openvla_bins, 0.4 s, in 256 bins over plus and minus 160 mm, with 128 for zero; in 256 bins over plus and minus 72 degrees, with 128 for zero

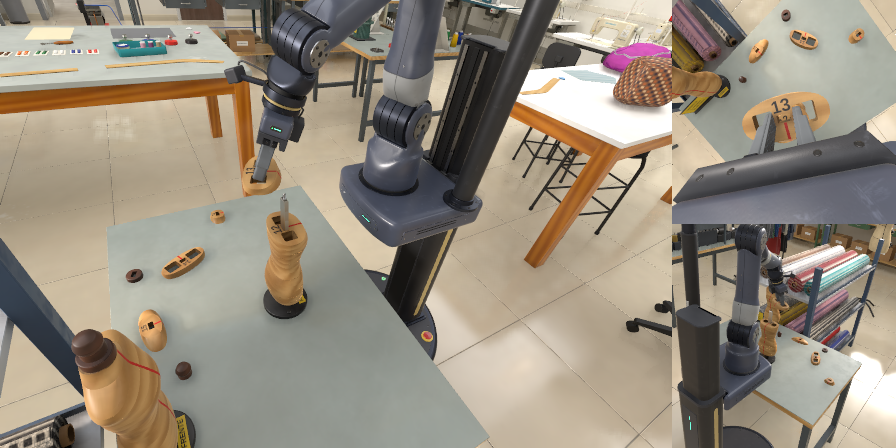R -137 -102 615, -39 73 56, -9 -63 77, 27. Base. Camera 1448, 9 -76 -65

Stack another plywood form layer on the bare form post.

155 132 122 132 103 112 0 128 128 128
